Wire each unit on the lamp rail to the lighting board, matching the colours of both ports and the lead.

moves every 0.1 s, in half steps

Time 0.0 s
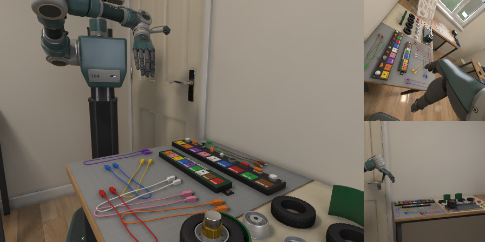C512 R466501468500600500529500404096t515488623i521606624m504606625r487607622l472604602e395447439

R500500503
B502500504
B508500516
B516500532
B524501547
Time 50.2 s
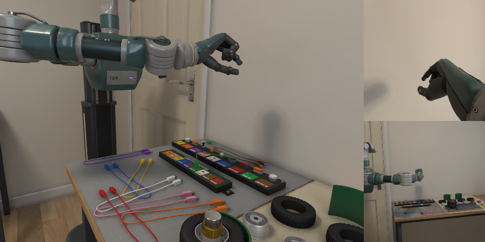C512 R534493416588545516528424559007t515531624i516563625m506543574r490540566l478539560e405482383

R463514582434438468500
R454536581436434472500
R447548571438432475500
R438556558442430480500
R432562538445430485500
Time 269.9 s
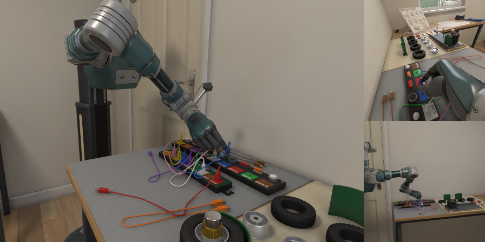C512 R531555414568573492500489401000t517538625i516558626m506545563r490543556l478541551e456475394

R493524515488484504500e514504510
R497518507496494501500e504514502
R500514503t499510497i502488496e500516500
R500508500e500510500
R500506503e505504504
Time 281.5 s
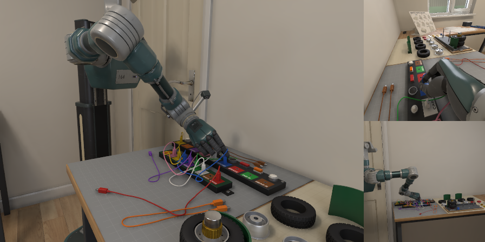C512 R532559416567574493508483402000t516540623i517550625m507545563r490542556l478542551e458477396

Rt499499500i499502500m500499506r500499502l500500503
Rt499493501i499510500m500498508r500499505l501498506
Rt499491501i499511500m500499508r500498508l500499504
Rt499492501i499510500m500499504
Rt500496500i499507500m500500502r500499504l500500502
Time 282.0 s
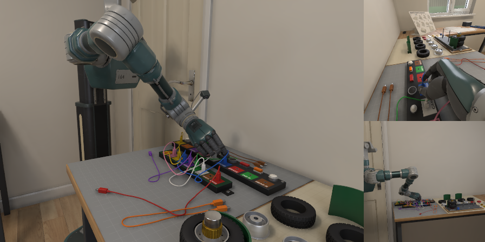C512 R531559416567574493508483402006t515531625i516562625m507543573r490540565l478540557e458477396

R501500502t500499500i499503500m500501502r500500502
Ri499500501
Rl500500501
R498496501i500498500
R490490500502500499500l501499501
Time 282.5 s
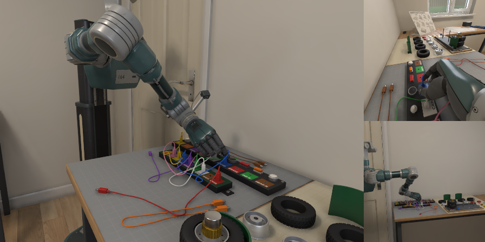C512 R531558416567574493508483402007t515531624i515562626m507544574r490540566l478540559e458477396

R480480499
R471474501501498502500
R468470500502494506500
R472468498499486513500
R480466497499478520500e451456478
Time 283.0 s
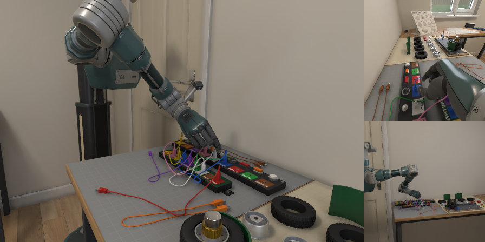C512 R524551415562578498516485402007t515531624i515562625m507544574r490540566l479539559e451470392

R493468500499474523500e452466480
R504470502496472522500e460478484
R513476505494472523500e469486487
R518482505494472523500e477492492
R521488505493472522500e487498495
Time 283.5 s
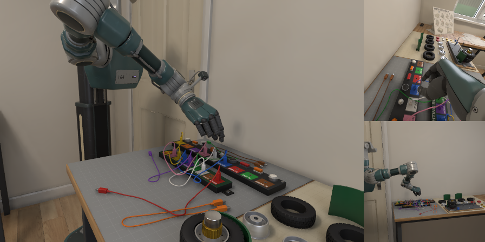C512 R525546416543590509543488410007t515531624i515562625m507544574r490540566l479539559e441464388

R523492506491472521500e496502498
R523496508491472521500e503506500
R524498510489470520500e512498506
R521498509489470520500
R521498509488472518500e518488512
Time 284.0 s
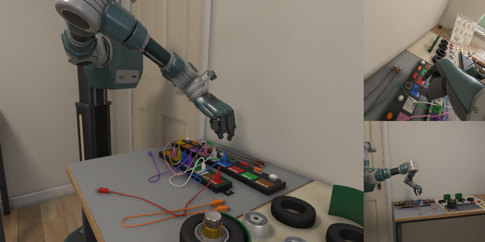C512 R531545417522597509567492426007t515531624i515562625m507544574r490540566l479539559e443462389

R521498509487472516500e515502507
R521500509485472518500e519502509
R522500511484470516500e522492514
R522498511486470515500e527484520
R521498512485470513500
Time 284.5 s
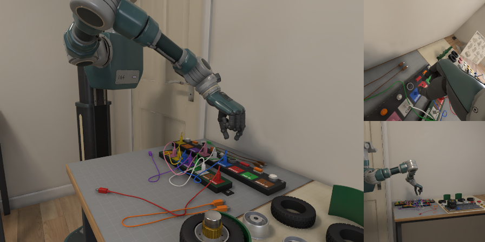C512 R537545419506600500585495448007t515531624i515562625m507544574r490540566l479539559e449460393

R521498512484472512500e523496516
R520500511484472512500e517510507
R520500511482470510500e519510509
R520500511481470508500
R519500513481470508500
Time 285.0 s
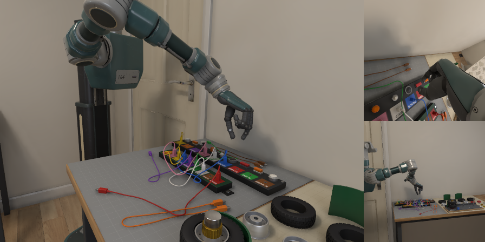C512 R542546421498599484597498474007t515531624i515562625m507544574r490540566l479539559e454460397

R519500513480470507500
R518498512482470505500
R518500512481470504500e514504510
R518500512481470501500e512518504
R516502513481470501500e508516501
